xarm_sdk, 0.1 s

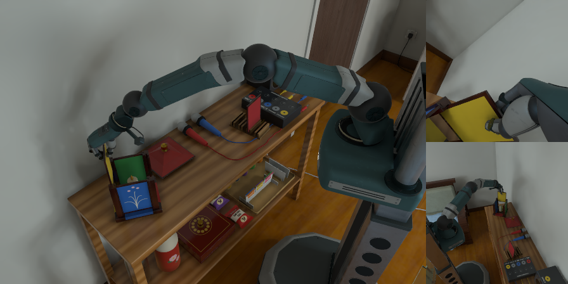R 792 274 254, 20 -17 -97, 79 61 6, 0, tips 15 38 125, 24 54 126, 6 53 126. Camera 180 909 1052, 26 -69 -68, -94 -35 -1
arm.set_servo_cartesian([792.1, 274.3, 253.6, 176.6, 14.6, 126.9])
arm.set_gripper_position(4)
arm.move_thumb(15.4, 37.9, 124.8)
arm.move_index(24.3, 53.5, 125.9)
arm.move_middle(5.7, 53.2, 125.6)

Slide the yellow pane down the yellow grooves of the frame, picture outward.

arm.set_servo_cartesian([790.9, 276.5, 216.8, 176.6, 14.6, 127.4])
arm.set_gripper_position(0)
arm.move_thumb(16.5, 48.7, 121.6)
arm.move_index(23.0, 47.6, 123.7)
arm.move_middle(5.7, 48.2, 123.7)
